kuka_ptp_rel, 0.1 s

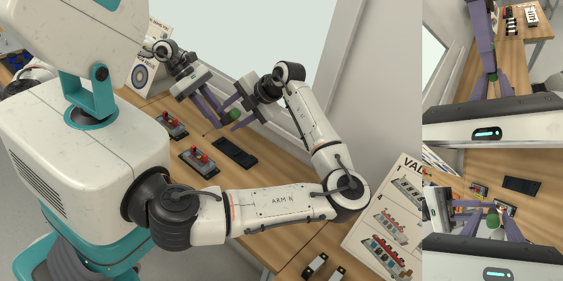R joints 89 43 -72 101 -69 76 59, 459 -52 217, 0 59 -81, 0 -81 -59, 55. L joints 98 42 -95 108 -65 41 149, 459 -27 193, 10 -76 -64, -99 -8 -7, 27. Torso joints 311. Base. Camera -213 -504 844, 60 45 -66, 64 -77 6

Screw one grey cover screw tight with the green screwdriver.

R: PTP_REL {A1 -0.03, A2 0.02, A3 0.00, A4 0.01, A5 0.04, A6 0.04, A7 -0.06}
R: GRIP(14.8)
L: GRIP(0.4)
